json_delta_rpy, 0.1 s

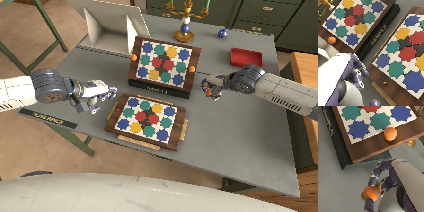R 573 -149 66, 0 0 -100, 84 55 0, 11, tips 16 29 106, 24 65 108, 6 45 63, -10 41 57, -22 41 51. L 420 267 119, 0 -1 -100, -85 52 0, 29, tips 16 -17 107, 16 -78 108, 6 -43 74, -10 -41 66, -21 -39 60. Head 8 57. Camera 119 10 631, 53 8 -84, 15 -99 0

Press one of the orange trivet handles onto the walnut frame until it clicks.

{"right": {"position": {"x": -17.1, "y": 13.1, "z": 0.0}, "rotation": {"roll": 0.2, "pitch": -0.3, "yaw": 2.8}, "grip": 0.00}, "left": {"position": {"x": 0.2, "y": 14.9, "z": 0.6}, "rotation": {"roll": -0.1, "pitch": 0.0, "yaw": 3.9}}}
